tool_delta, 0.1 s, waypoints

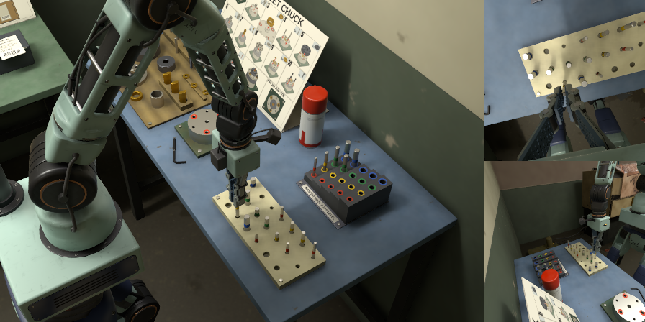R -16 1005 820, 0 100 1, 52 1 -85, 6. Base. Camera 1080, 0 74 68, 100 1 0

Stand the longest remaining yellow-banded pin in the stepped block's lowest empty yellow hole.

R518502464499499500494 B500500500
